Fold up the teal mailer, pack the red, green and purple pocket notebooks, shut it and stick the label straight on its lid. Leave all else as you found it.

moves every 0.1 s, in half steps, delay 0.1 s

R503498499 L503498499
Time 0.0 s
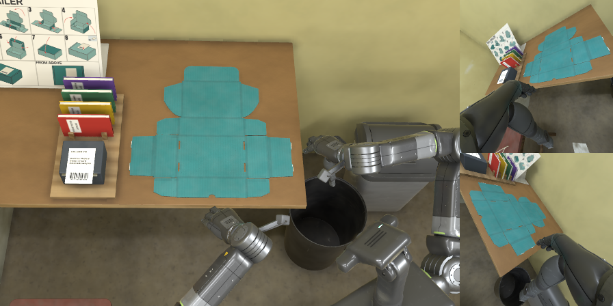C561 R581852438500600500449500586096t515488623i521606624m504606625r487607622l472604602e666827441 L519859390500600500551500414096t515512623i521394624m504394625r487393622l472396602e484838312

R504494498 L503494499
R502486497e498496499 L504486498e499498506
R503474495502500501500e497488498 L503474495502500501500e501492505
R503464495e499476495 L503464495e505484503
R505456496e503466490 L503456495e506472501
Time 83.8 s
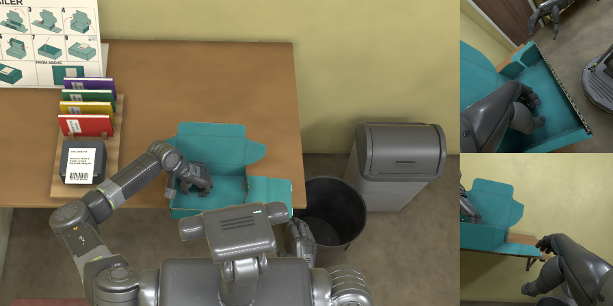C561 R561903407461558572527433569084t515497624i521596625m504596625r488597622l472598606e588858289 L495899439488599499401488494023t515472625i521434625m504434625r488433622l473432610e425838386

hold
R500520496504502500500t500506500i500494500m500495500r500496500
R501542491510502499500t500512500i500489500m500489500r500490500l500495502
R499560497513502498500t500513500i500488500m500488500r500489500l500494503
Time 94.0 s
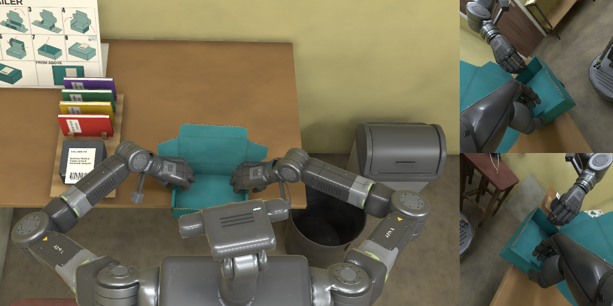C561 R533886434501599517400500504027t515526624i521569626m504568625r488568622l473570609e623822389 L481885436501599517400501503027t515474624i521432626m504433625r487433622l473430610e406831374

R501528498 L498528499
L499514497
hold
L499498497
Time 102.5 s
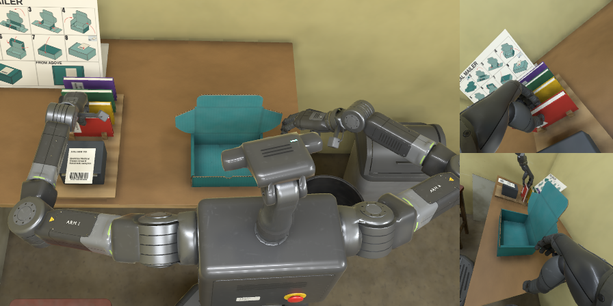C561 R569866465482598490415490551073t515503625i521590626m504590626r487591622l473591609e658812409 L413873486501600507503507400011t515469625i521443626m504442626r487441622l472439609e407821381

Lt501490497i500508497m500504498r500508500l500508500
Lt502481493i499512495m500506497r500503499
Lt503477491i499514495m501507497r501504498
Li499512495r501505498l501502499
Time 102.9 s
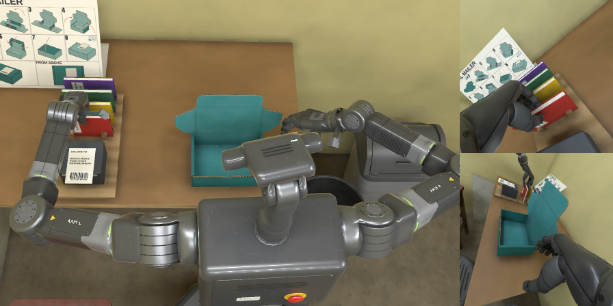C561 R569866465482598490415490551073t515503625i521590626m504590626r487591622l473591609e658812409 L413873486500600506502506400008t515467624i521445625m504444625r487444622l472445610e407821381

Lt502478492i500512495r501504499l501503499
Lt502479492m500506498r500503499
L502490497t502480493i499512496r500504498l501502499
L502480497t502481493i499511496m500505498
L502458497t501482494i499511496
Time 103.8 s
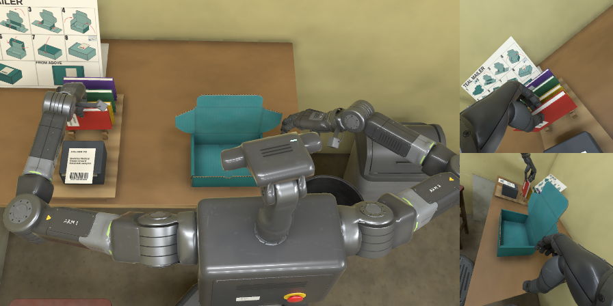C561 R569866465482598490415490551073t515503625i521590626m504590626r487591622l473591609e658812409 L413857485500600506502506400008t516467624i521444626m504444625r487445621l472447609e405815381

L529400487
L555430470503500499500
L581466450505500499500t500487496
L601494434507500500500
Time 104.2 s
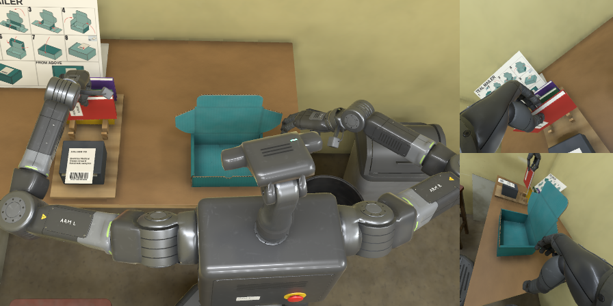C561 R569866465482598490415490551073t515503625i521590626m504590626r487591622l473591609e658812409 L426843478500600508503508400008t516467624i522444626m504444626r487445622l472447609e402809377

L612506429510500499500
L617512427510500499500t500488496
L617514432509498501500
L620514438509498501500
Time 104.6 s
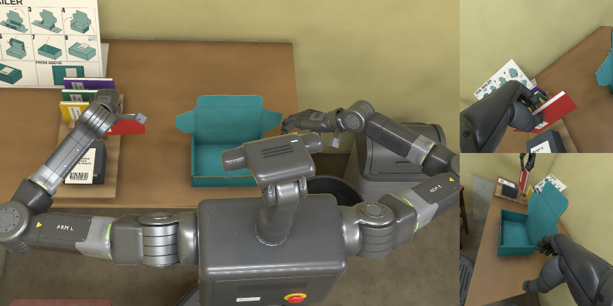C561 R569866465482598490415490551073t515503625i521590626m504590626r487591622l473591609e658812409 L449845464499599516504516401009t516468624i522444626m504444626r487445622l472447609e401808371

L621516453507500500500
L627518470507500500500t500486496
L629518486507500500500e561598582
L634518493510500499500e577598590
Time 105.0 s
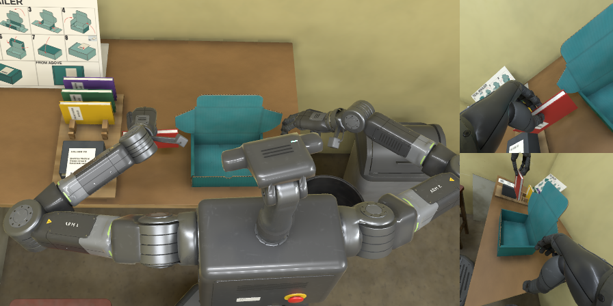C561 R569866465482598490415490551073t515503625i521590626m504590626r487591622l473591609e658812409 L472849459499598521504521402008t516468624i522444626m504444626r487445622l472447609e408824382

L635518491513502501500
L632520485518502501500
L629518481525500501500
L617520483527502502500
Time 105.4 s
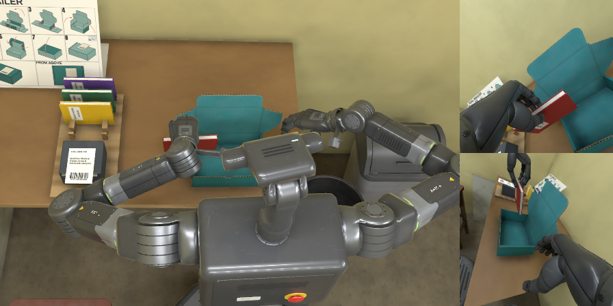C561 R569866465482598490415490551073t515503625i521590626m504590626r487591622l473591609e658812409 L499853457499594533503533406008t516468624i522444626m504444626r487445622l472447609e429843396

L600520487528504503500t499487496e579552519
L577524495526508504500
L558524500525510505500
L539520500519510504500
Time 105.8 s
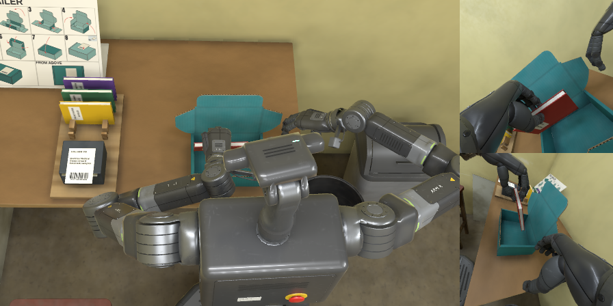C561 R569866465482598490415490551073t515503625i521590626m504590626r487591622l473591609e658812409 L516858457498587550498550413008t515468624i522444626m504444626r487445622l472447609e442852398

L523512500512506503500
L510506499506504501500
hold
L498498499
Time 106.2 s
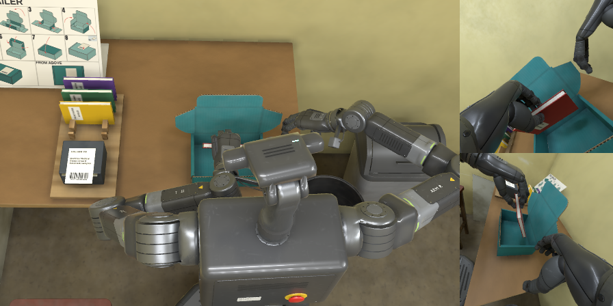C561 R569866465482598490415490551073t515503625i521590626m504590626r487591622l473591609e658812409 L520860457498584554494554416008t515468624i522444626m504444626r487445622l472447609e443853397

hold
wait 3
L494498499
hold
hold
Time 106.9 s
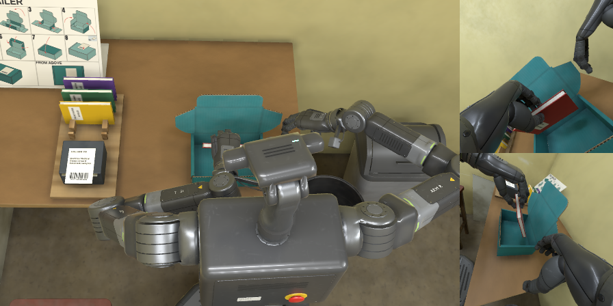C561 R569866465482598490415490551073t515503625i521590626m504590626r487591622l473591609e658812409 L520860457498584554494554416008t515468624i522444626m504444626r487445622l472447609e443853397

hold
L499512506503498499500
L498528515505498499500
L497546524508498498500e494502490
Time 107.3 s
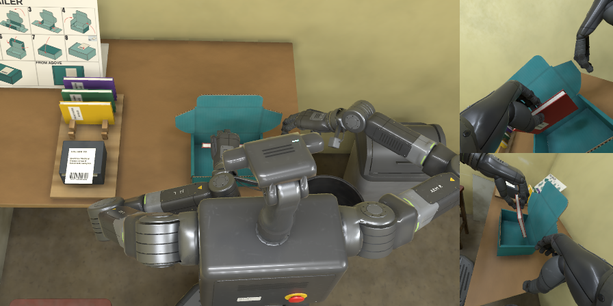C561 R569866465482598490415490551073t515503625i521590626m504590626r487591622l473591609e658812409 L520862459498583556495556417008t515468624i522444626m504444626r487445622l472447609e443853396

L496556530509498496500e494502490
L497560533512498495500e498506487
L498556527512498495500e503510488
L498546515511500497500
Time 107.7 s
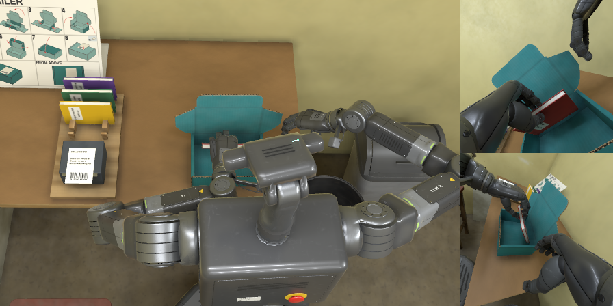C561 R569866465482598490415490551073t515503625i521590626m504590626r487591622l473591609e658812409 L519874465499579562498562421008t515468624i522444626m504444626r487445622l472447609e442854394

L498536503512500500500
L498526499509500501500
L499516497507500500500
L499508497
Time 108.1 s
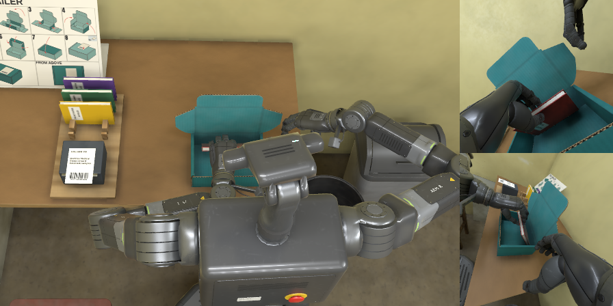C561 R569866465482598490415490551073t515503625i521590626m504590626r487591622l473591609e658812409 L519880466500575566498566425008t515468624i522444626m504444626r487445622l472447609e443856391

Lt499488496r501503499
hold
hold
L497502501496498500500t500494498i499504498m500501499r500501499
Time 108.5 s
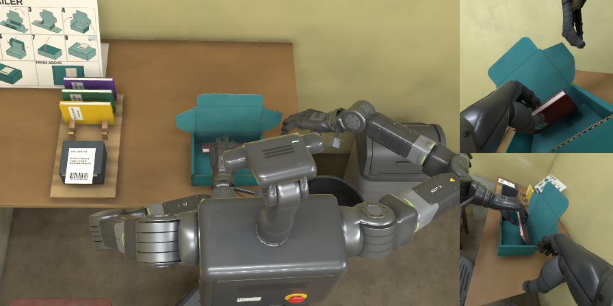C561 R569866465482598490415490551073t515503625i521590626m504590626r487591622l473591609e658812409 L519881466500574567498567426009t515468624i522445626m504444626r488445622l472447609e443856391

L497502501489496498500t500499500i500499500m500499500r499500500
L499504502483494497500t500501500r500498500l500499500
L498506503479494497500t500501500i500498500m500498500r500498500l500498500
L498514499473496498500t500501500i500497500m500497500r500497500l500497500
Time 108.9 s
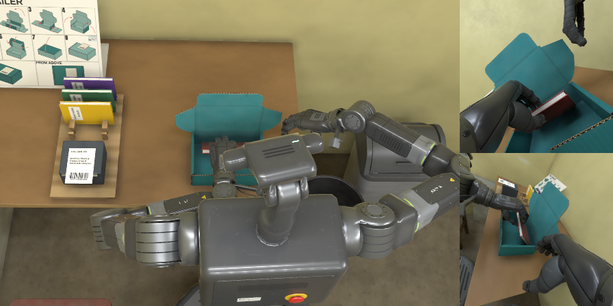C561 R569866465482598490415490551073t515503625i521590626m504590626r487591622l473591609e658812409 L519882466499581558501558419012t515470624i522443626m504443626r488444622l473446609e444857392

L498518492473498498500t500502500i500497500m500497500r500497500l500496500
L498520487470498499500t500508500i500489500m500490500r500489500l499489500e503494511
L497520485469498498500t500514500i500486500m500488500l500483500e504494514
L498518483466500499500t500513499m500489499r500491500e504494516
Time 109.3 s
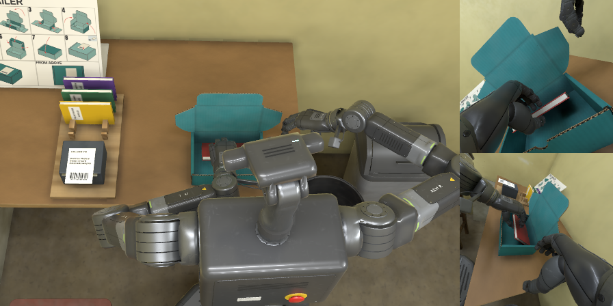C561 R569866465482598490415489551073t515503625i521590626m504590626r487591622l473591609e658812409 L519887463499591540503540409029t515478625i522433626m504434626r488435621l472435609e445856394

Re502494501 L498516483462500498500t500510499i500494500m500494500r500493500l501490500e504494516
L499508486459500499500l500496500
L499502486457500498500t500499500
L501498487459502499500t500495501
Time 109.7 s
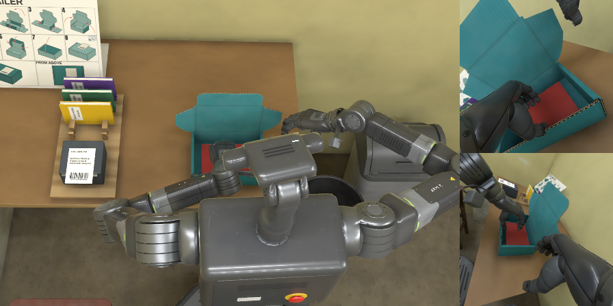C561 R569866465482598490415489551073t515503625i521590626m504590626r487591622l473591609e658811409 L519889459500599513504513401043t515486624i522427626m504428625r488428622l473425609e447854398

L500494488462502498500t500494501
L500482493472500500500t500495501
L498466496i499501499
L489446496502500501500t500498500
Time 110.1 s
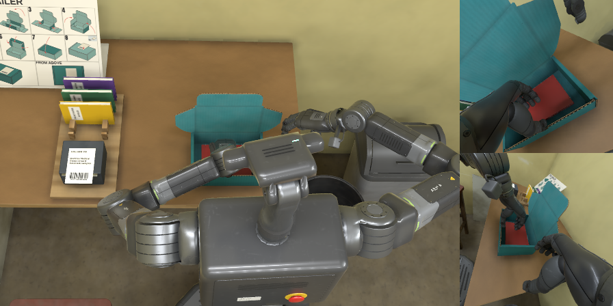C561 R569866465482598490415490551073t515503625i521590626m504590626r487591622l473591609e658811409 L520886457500600494503494400037t515480625i521428626m504428625r488428622l472425609e449853402

L475428495512500500500e473480510
L449422488519502499500e445472495
L421426484522504499500e417466475
L390434482519506499500e391454449
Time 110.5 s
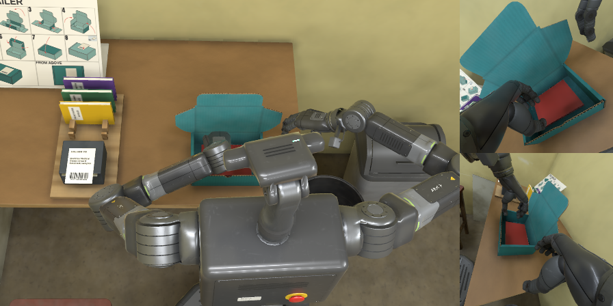C561 R569866465482598490415489551073t515503625i521590626m504590626r487591622l473591609e658811409 L508870455501600507501507400035t515479625i521429625m504428625r488428622l472425609e439848401

L371444482516508500500e373434428
L362448486513508501500e369412411
L364452494512508500500e378394403
L370464523e404394418
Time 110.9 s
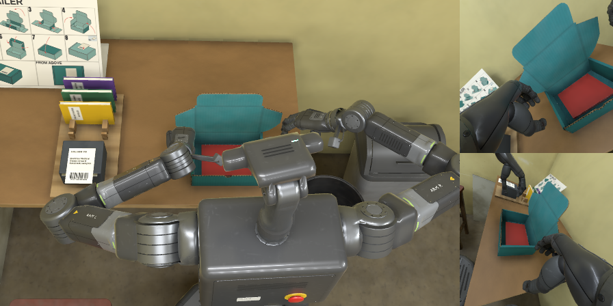C561 R569866465482598490415490551073t515503625i521590626m504590626r487591622l473591609e658811409 L483861453501599515496516401035t515479625i521429625m504428625r488428622l472425609e413831384

L376478557504502500500
L377488587503498499500
L379492603502496501500
L378494609500494500500
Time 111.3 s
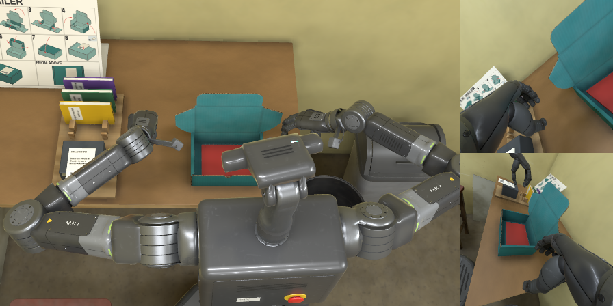C561 R569866465482598490415490551073t515503625i521590626m504590626r487591622l473591609e658811409 L455858472500599517497517402035t515479625i521429625m504428625r488428622l472425609e404817377

L379496607500494500500
L382496607
L383498605502496501500
L391502598502496501500
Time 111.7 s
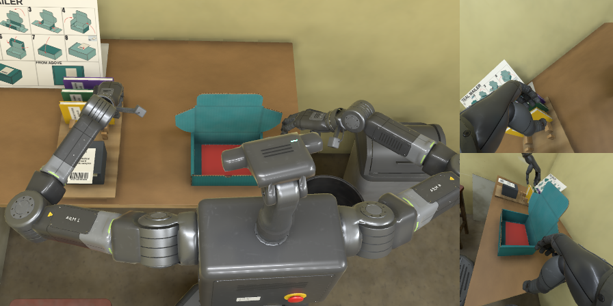C561 R569866465482598490415490551073t515503625i521590626m504590626r487591622l473591609e658811409 L433857491501599517500517401035t515479625i521429625m504428625r488428622l472425609e406817385

L401510586502496501500
L424526562
L442538543
L461538526
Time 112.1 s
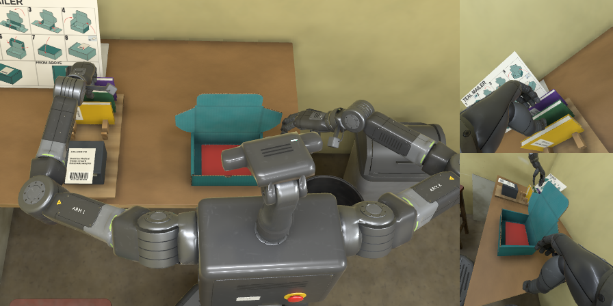C561 R569866465482598490415490551073t515503625i521590626m504590626r487591622l473591609e658811409 L416862505501598518501517402035t515479625i521429625m504428625r488428622l472425609e412819395

L476530516
L490516508
hold
L501498498
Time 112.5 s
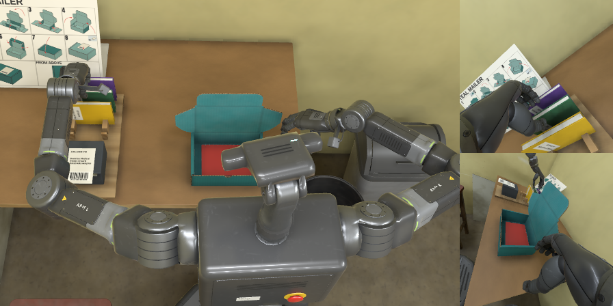C561 R569866465482598490415490551073t515503625i521590626m504590626r487591622l473591609e658811409 L412866508500598518501518402035t515479625i521429625m504428625r488428622l472425609e414821397

hold
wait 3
L504498498
hold
L504498498
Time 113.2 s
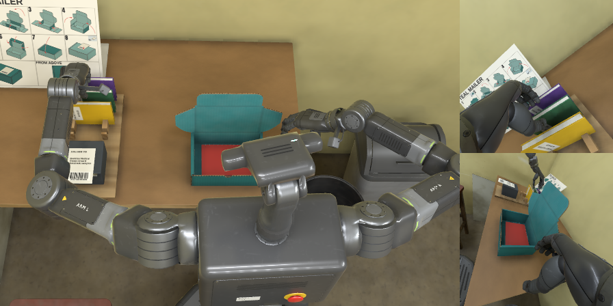C561 R569866465482598490415490551073t515503625i521590626m504590626r487591622l473591609e658811409 L413866508500598518501518402035t515479625i521429625m504428625r488428622l472425609e414821397

hold
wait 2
L501502498497500501500t500494500i500504501m500505500r500505500l500505500
L501508498
L500518500496498500500i500505500m500505500r500505500l500505500
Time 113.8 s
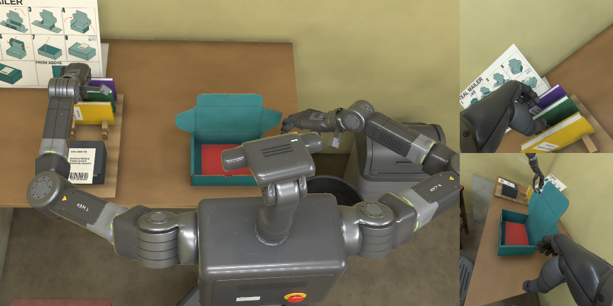C561 R569866465482598490415490551073t515503625i521590626m504590626r487591622l473591609e658811409 L413867508500599516501516401028t515475625i521431626m504432626r488431622l472429609e414821398

L500526500493498500500t500495500i500507500m500506500r500505500l500505500
L501526503491500499500t500495500i500507500m500505500r500505500l500505500
L502520501490500501500t500495500i500506500m500506500r500505500l500505500
L502510501491500499500t500495500i500507500m500506500r500505500l500505500
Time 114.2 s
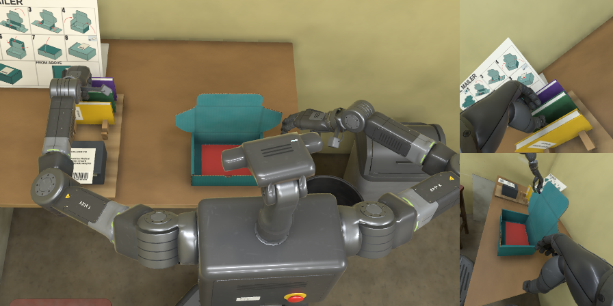C561 R569866465482598490415490551073t515503625i521590626m504590626r487591622l473591609e658811409 L413873508500599510502510401016t515469625i521439626m504438626r488437622l472435609e417822401

L500502500491500499500t500495500i500506500m500506500r500505500l500505500
L501498498493500500500t500495500m500505500r500505500l500505500
L501498498t500494498i500504498m500501499r500508500l500508500
Lt501485494i500508496m500503497r500506500
